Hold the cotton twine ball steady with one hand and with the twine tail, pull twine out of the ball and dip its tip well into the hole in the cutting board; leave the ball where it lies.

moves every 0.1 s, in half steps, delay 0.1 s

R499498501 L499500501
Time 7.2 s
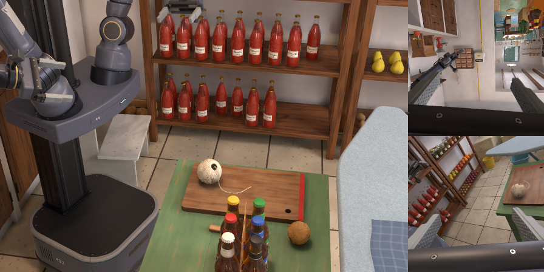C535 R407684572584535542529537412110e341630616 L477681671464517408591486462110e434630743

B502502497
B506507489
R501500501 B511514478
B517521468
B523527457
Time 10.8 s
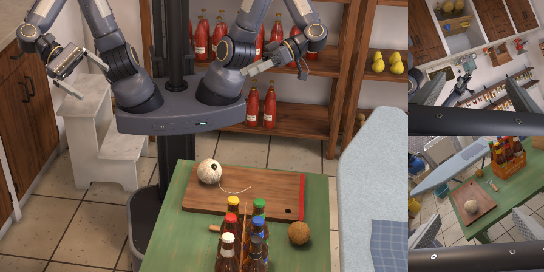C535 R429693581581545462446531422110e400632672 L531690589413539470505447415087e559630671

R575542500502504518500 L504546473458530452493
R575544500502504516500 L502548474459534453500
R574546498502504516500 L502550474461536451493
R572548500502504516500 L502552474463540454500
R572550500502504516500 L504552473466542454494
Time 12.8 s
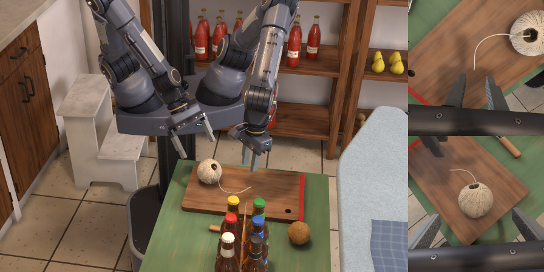C535 R500750579540582458427501431110e435636610 L536754561497600500448498586030e556646619

L500506500
hold
R499498501
hold
hold
R499498501
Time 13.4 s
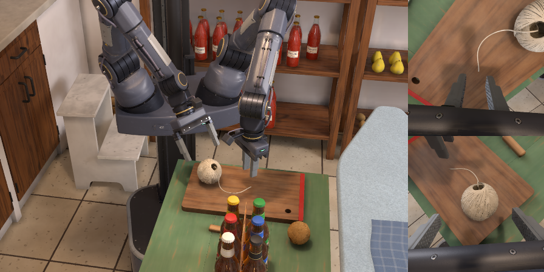C535 R501751579539582458427500431110e437637610 L536755561500600500452500588030e555647618

L499496504
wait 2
R499498501
hold
R501504499 L496504499
R507516493 L491516497
R512532481 L484530493500496500495
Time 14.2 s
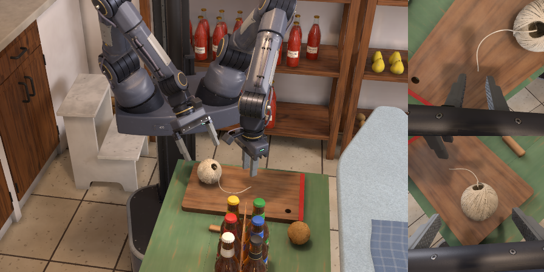C535 R501751578539582458427500432110e437638608 L535756561500600500452500588030e555647617

R518548473 L480542489500494500500
R520552470 L478544488499494499494
R521548473 L483540492497494500500
R518540478 L489532497
R514532486 L494528500
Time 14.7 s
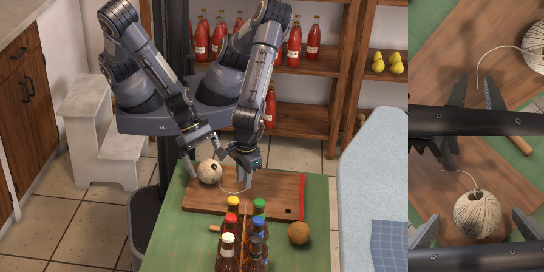C535 R506763572539582458427500432110e443647596 L531766558500600500448500586024e551652611

R511526488 L496524502
R508518491 L499518501500500500500
R504510496 L500510503
R501504499
hold
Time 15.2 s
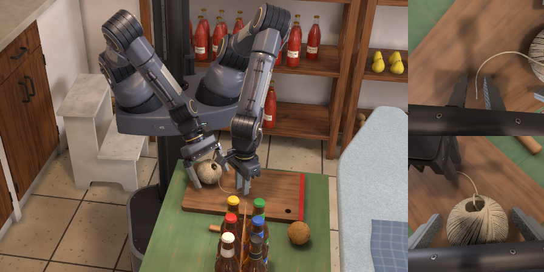C535 R509769568539582458427500431110e446654591 L530772558500600500448500585024e551655608

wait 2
L499502501
L499508501
L499510501
L500510500
L499498501
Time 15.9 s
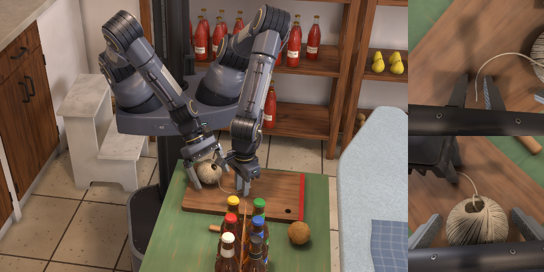C535 R509769568539582458427500431110e446654591 L530773558500600500448500585024e550656607

hold
hold
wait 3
R499498501500500500496
L501500501
hold
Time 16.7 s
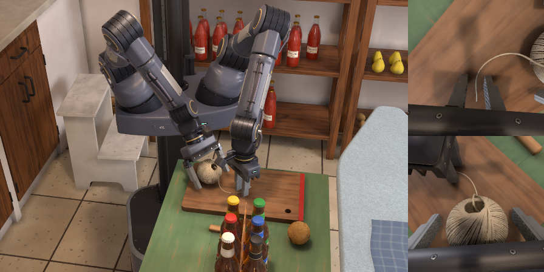C535 R509769568539582458427500431110e446654591 L530773558500600500448500586024e550656607

hold
R500500503500500500496
hold
R500498500500500500496
R500498500
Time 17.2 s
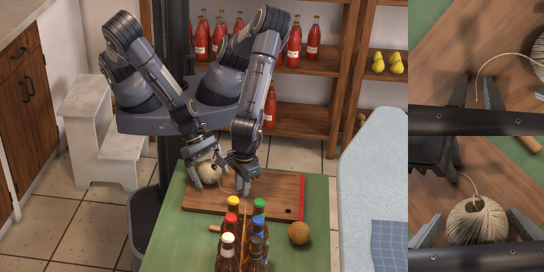C535 R509769568539582458427500431099e446654591 L530773558500600500448500585024e551656607

R499498501500500500496
hold
R499500501500500500496
hold
R500498503499500499496
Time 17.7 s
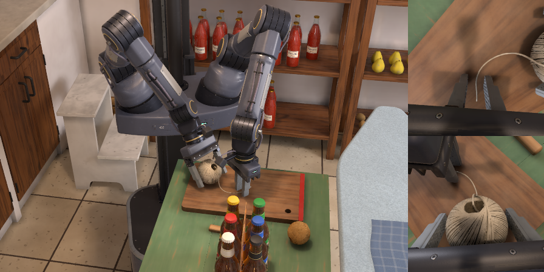C535 R509769568539582458427500431091e446654591 L530773558500600500448500585024e551656607

R500498503
R499500501500500500496
hold
R501498501500500500496
hold
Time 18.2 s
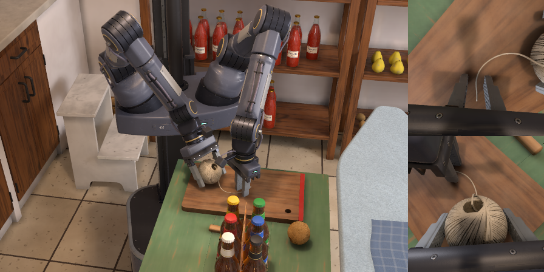C535 R509769568539582458427500431080e445654590 L530773558500600500448500585024e551656607

R499498501500500500496
R499498501
R499498501500500500496 L499500501500500500496
hold
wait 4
L499500501500500500496
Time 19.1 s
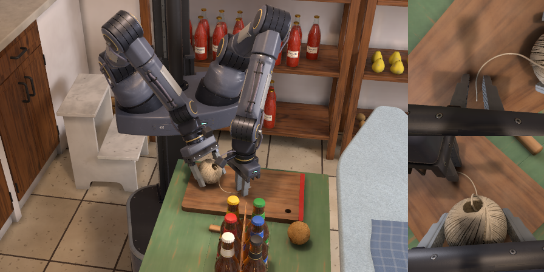C535 R509769568539582458427500431079e446654590 L530773558500600500448500585020e551656607

hold
L500500500500500500496
hold
L499500501500500500497
hold
